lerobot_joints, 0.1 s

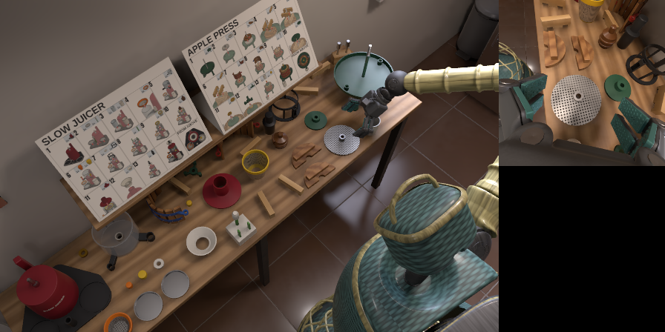R joints 148 62 13 116 -36 -36 -66, 650 -340 877, 19 58 -79, 95 -31 0, 112. Torso joints 547. Base. Camera -47 446 2323, 45 -22 -87, -52 -85 -5
{"j1.pos": 147.8, "j2.pos": 62.0, "j3.pos": 12.9, "j4.pos": 115.9, "j5.pos": -36.3, "j6.pos": -36.4, "j7.pos": -66.4, "grip.pos": 100, "t1.pos": 546.6, "forward.pos": 0.0, "left.pos": 0.0, "turn_left.pos": 0.0}

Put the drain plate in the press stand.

{"j1.pos": 148.8, "j2.pos": 62.0, "j3.pos": 12.7, "j4.pos": 116.0, "j5.pos": -36.3, "j6.pos": -37.0, "j7.pos": -65.9, "grip.pos": 100, "t1.pos": 523.4, "forward.pos": 0.1, "left.pos": 0.0, "turn_left.pos": 0.0}
